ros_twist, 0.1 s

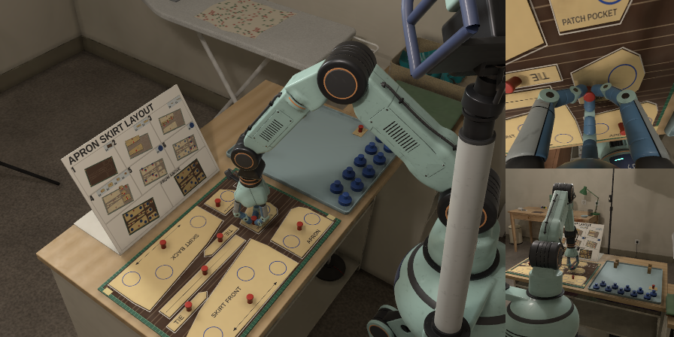R 462 104 28, -3 -5 -100, -62 -78 6, 8, tips 0 -13 145, 10 5 146, -11 6 146. Base. Camera -141 919 1126, 45 -60 -67, -80 -60 0

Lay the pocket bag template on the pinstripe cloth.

twist: {linear: {x: 0.001, y: 0.001, z: -0.004}, angular: {x: 0.00, y: 0.00, z: 0.00}}
gripper: {position: 0.000}
thumb: {thumb_x: 0.000, thumb_y: -0.052, thumb_z: 0.034}
index: {index_x: 0.074, index_y: 0.037, index_z: 0.050}
middle: {middle_x: -0.072, middle_y: 0.036, middle_z: 0.042}
cmd_vel: {linear: {x: 0.000, y: 0.000}, angular: {z: 0.00}}
